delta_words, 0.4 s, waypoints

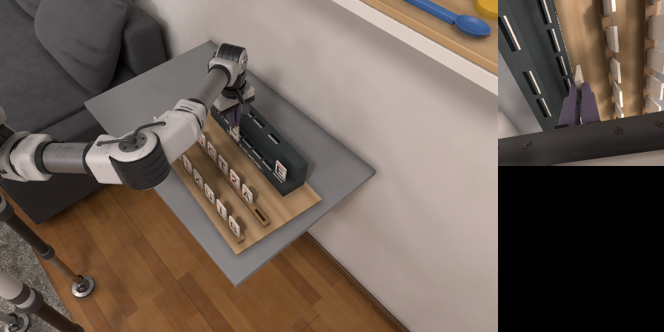R -44 833 768, -1 100 0, -82 0 -58, 5. Base. Camera 987, 0 81 59, 100 0 0

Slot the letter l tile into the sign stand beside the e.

R right 73 down 10 near 52 tipaway 0 close 5 B500500500
